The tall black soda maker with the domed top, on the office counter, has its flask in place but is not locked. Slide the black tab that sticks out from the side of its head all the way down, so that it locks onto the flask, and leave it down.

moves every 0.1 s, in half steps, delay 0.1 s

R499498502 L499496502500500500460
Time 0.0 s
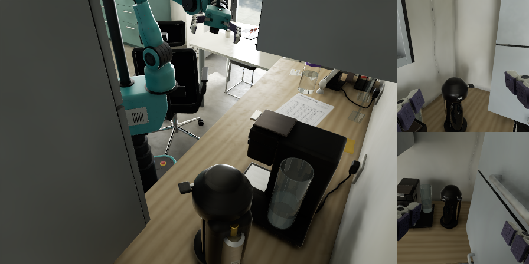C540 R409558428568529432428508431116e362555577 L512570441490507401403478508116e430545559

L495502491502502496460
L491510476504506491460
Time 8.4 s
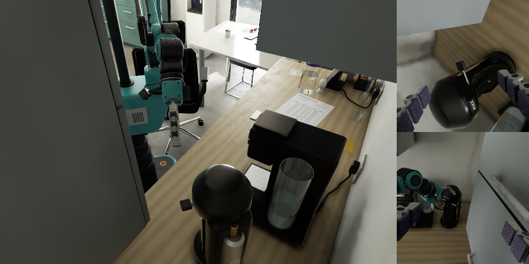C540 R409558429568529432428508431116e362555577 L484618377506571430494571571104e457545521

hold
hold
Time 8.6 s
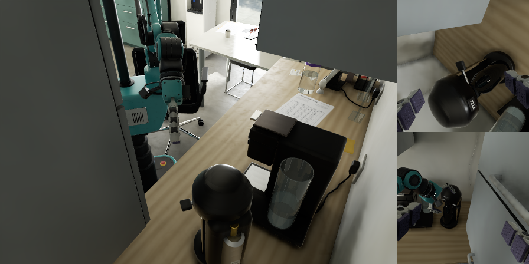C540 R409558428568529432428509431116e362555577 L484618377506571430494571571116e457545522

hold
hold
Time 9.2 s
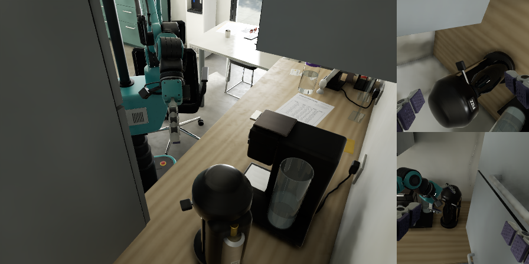C540 R409558428568529432428508431116e362555577 L484618377506571430494571571116e457545522

hold
hold
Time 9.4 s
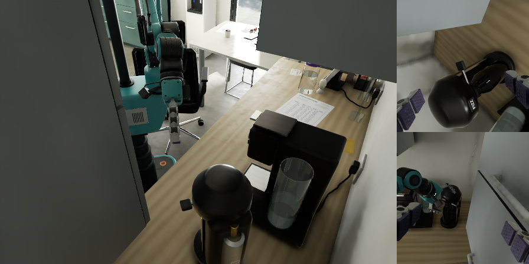C540 R409558428568529432428508431116e362555577 L484618377506571430494571571116e457545522

done
